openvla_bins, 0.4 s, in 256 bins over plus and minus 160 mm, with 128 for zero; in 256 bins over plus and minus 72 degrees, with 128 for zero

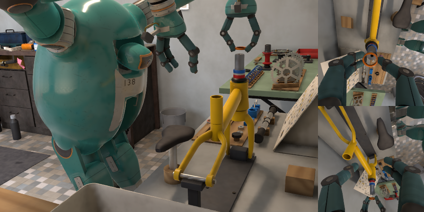R 59 -103 859, 31 81 50, -67 -19 72, 58, tips 0 -38 145, 12 37 147, -12 37 147. L 246 -179 1007, 6 95 29, -92 -5 38, 28, tips 0 23 145, 12 -22 146, -12 -22 146. Base. Camera 522, -6 -95 -30

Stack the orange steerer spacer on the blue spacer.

128 128 128 128 128 128 116 128 128 128 128 128 128 128 128 128 127 131 128 128 128 128 26 128 128 128 128 128 128 128 128 128 128 128 128
